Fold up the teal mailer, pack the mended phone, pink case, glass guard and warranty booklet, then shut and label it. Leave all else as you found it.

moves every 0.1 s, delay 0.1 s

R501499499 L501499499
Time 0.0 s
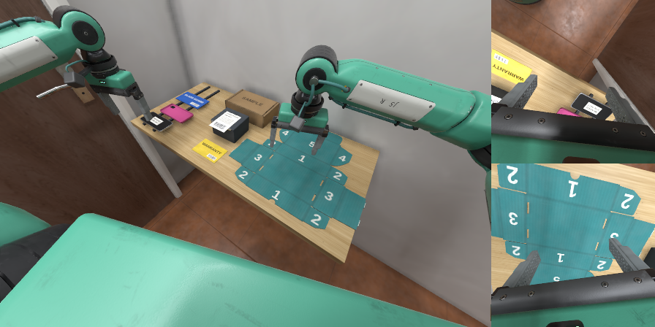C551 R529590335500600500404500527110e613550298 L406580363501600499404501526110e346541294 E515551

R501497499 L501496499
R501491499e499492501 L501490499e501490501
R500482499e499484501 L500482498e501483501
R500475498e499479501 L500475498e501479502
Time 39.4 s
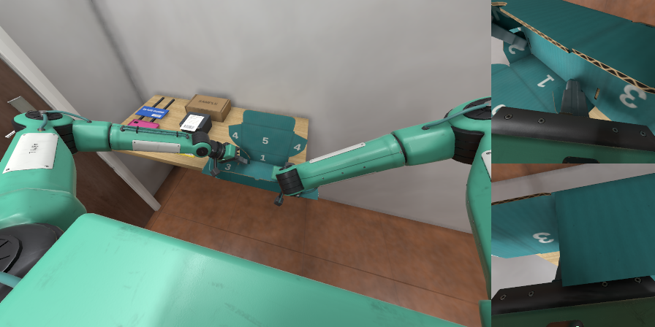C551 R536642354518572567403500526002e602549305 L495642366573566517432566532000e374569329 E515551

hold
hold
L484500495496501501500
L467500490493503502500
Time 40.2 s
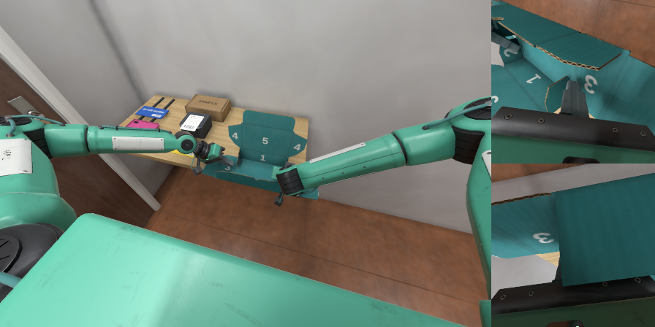C551 R536643354518572567403500525002e602549305 L478642362571570508431566528000e363567319 E515551

L462499471494502508500e478488474
L468499462494502509500
L483499462495502508500
L500500467496501506500
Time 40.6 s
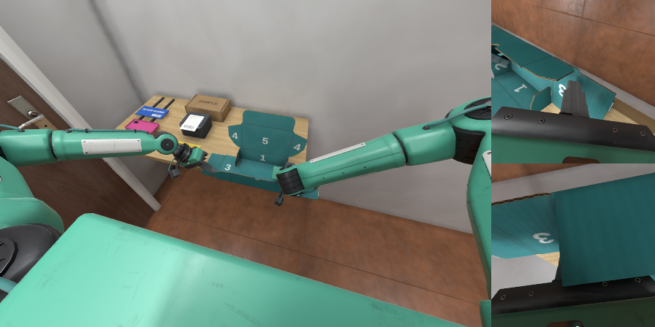C551 R536643354517572567403500525002e602549305 L461641351562578500424560525000e352562307 E515551

L516501475
L525501484
L521500499
L513499514
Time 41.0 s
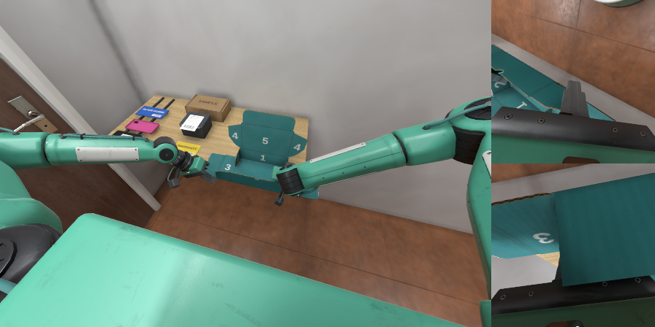C551 R536643354517572567403500525002e602549305 L465642340558581497421557524000e353563309 E515551

L509499523e513498517
L510500526
L515500525
L521500521500500501500
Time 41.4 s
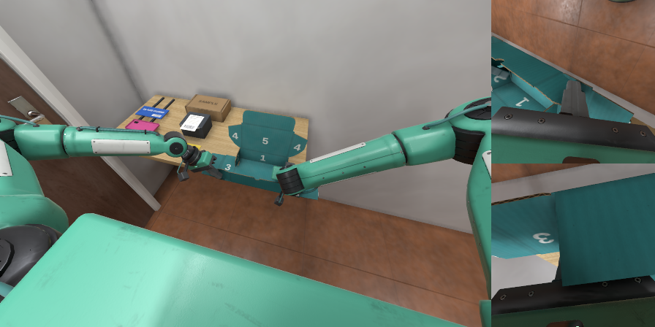C551 R537643354518572567403500526002e602549305 L470642348558581497422557524000e359563316 E515551

L526500514
L529499507500500500500
L529499498498501500500
L528500489496501501500e522501519
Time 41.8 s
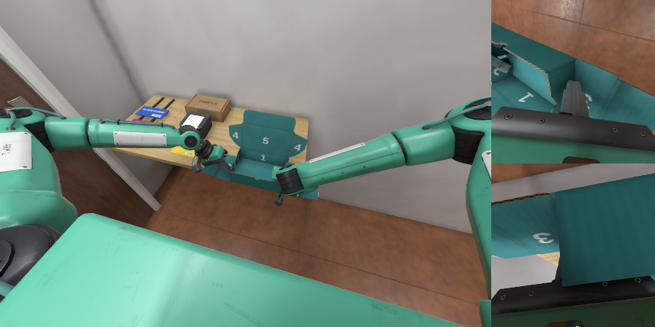C551 R536643354518572567403500526002e602549305 L480642354558582496421557524000e368564325 E515551

L524501482495501501500e520500516
L519501477495502501500
L512501475495502501500
L506501477496501501500
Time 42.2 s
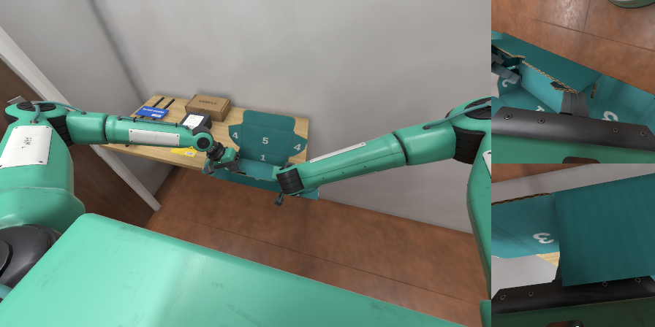C551 R536642354517572567403500525002e602548305 L490642348556582489421557522000e375564331 E515551

L503500485
hold
hold
hold
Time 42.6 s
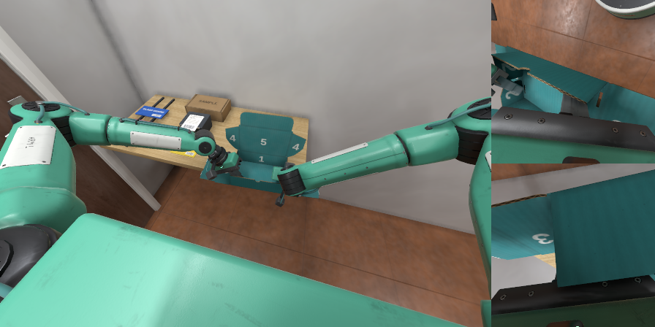C551 R536642353515572568402499522002e603548304 L491642342556582486421557520000e376565331 E515551

hold
L501500498
L500500506501500500500
L497500516502500500500
L487499525505499499500
L476499527508498498500
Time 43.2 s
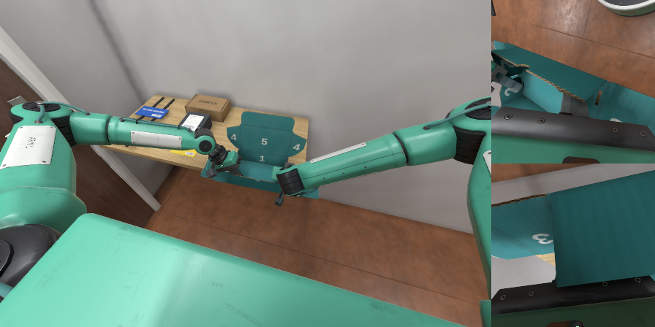C551 R536642353517572567403500525002e602548305 L491642346556582487421557521000e376565331 E515551

L466499518507497498500e475496479
L459499506505498499500
L454499494506498501500
L451501486507498502500
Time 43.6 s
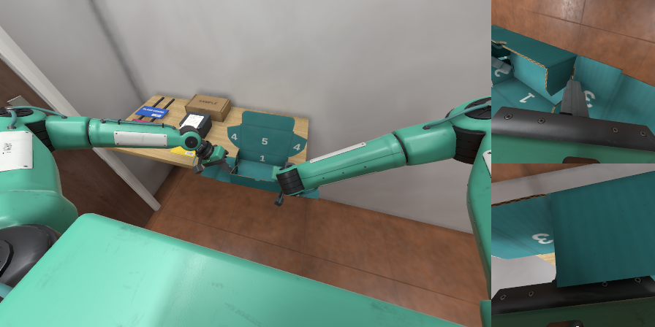C551 R536642353517572567403500525002e602548305 L477642353558581497421557524000e365563322 E515551

L449501482508497502500
L452500482508497502500
L471499488505499501500
hold
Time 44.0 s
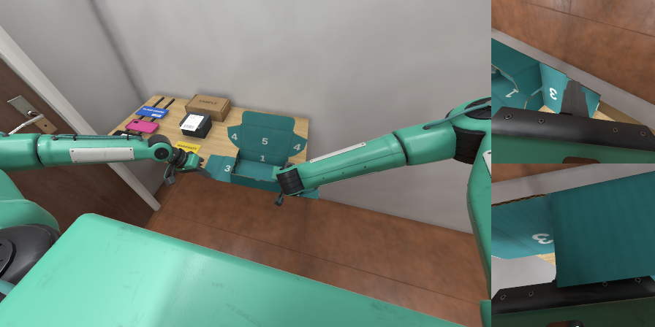C551 R536642354517572567403500525002e602548305 L455642347556582509419552527000e349561302 E515551

hold
L502500500
L499501500
L493510501500500499500
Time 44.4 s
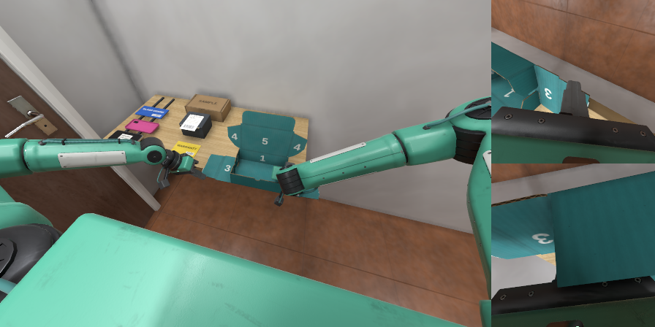C551 R536642353517572567403500525002e602548305 L452642346556582509419552528000e347561299 E515551

L487520504499501497500
L485523506499501497500
L487521508499501498500
L494514512
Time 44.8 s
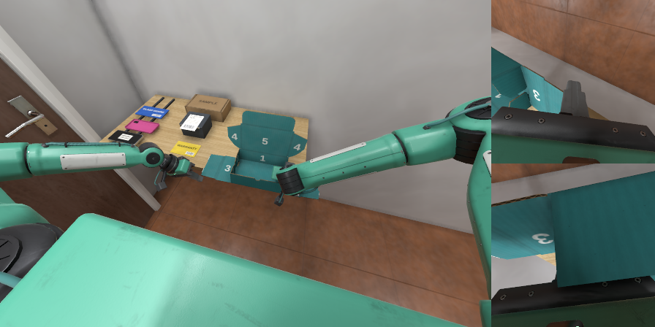C551 R536642354517572567403500525002e602548305 L447649348559581508421554528000e347562298 E515551

L501507516500500499500e508501514
L509504514
L513501509
L510489503
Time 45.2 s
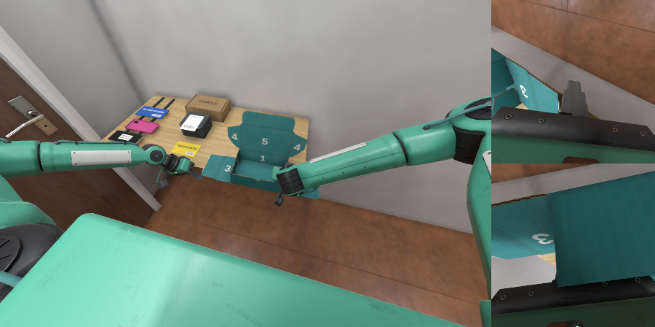C551 R536643353517572567403500525002e602549305 L447654354560580508422556529000e349563303 E515551

L505475500
L505469499502500500500
L508469498502499500500
L511471498503499501500
